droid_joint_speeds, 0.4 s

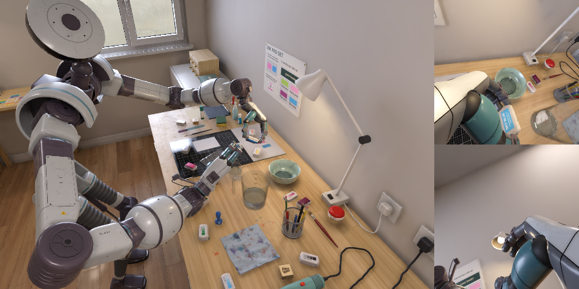R joints 71 74 -80 119 86 52 26, 653 -229 303, 55 83 1, 57 -39 72, 51, tips 21 22 153, 34 93 154, 10 94 154. L joints 80 26 -45 87 69 -80 66, 797 -15 210, -38 -66 -65, -86 0 50, 59, tips 22 -17 153, 34 -97 154, 9 -97 155. Torso joints 454. Base. Camera 527 -1075 935, 8 82 -57, 99 -13 -5

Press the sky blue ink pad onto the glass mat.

[0.00, 0.00, 0.00, 0.00, 0.00, 0.00, 0.00, 0.57, 0.000, 0.000, 0.000, 0.000, 0.000, 0.000, 0.000, 0.000, 0.000, -0.17, -0.16, 0.21, 0.09, 0.39, 0.04, 0.27, 0.63, 0.000, 0.000, 0.000, 0.000, 0.000, 0.000, 0.000, 0.000, 0.000, 0.000, 0.000, 0.000, 0.000]
